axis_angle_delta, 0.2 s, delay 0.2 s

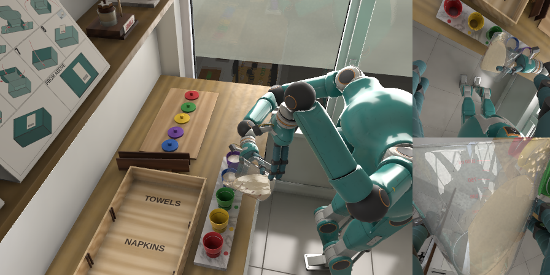R 487 107 140, 3 99 -15, 54 -14 -83, 109, tips 0 -64 146, 12 64 147, -12 60 147. L 471 248 411, 21 -20 -96, 16 -96 23, 126, tips 0 75 145, 12 -74 147, -12 -74 147. Base. Camera 646 1005 1170, 0 -74 -67, -100 3 -3

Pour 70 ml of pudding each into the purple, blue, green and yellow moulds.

right position: 0.4 1.4 -0.2; rotation: 0.20 0.49 -0.85 0.1; gripper: 9.4; thumb: 0.0 2.4 0.2; index: 0.0 -2.4 0.3; middle: 0.0 -2.5 0.2
left position: 0.0 0.0 0.0
